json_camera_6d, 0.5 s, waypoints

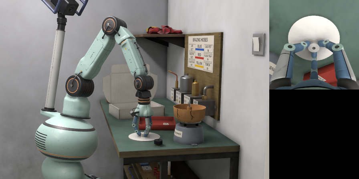R 47 217 1665, 1 99 15, -35 -13 93, 26, tips 0 -21 146, 18 10 146, -18 11 146. Base. Camera 477, 0 -99 -15
{"arm": {"position": [0.047, 0.217, 1.665], "rotation": [-0.936, 0.056, -0.346, -0.351, -0.134, 0.927], "gripper": 0.026, "thumb": [0.000, -0.021, 0.146], "index": [0.018, 0.010, 0.146], "middle": [-0.018, 0.011, 0.146]}, "base": [0.000, 0.000, 0.000]}

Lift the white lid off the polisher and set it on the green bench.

{"arm": {"position": [0.047, 0.217, 1.665], "rotation": [-0.936, 0.057, -0.346, -0.351, -0.134, 0.927], "gripper": 0.036, "thumb": [0.000, -0.026, 0.147], "index": [0.022, 0.012, 0.147], "middle": [-0.022, 0.013, 0.146]}, "base": [0.000, 0.000, 0.000]}
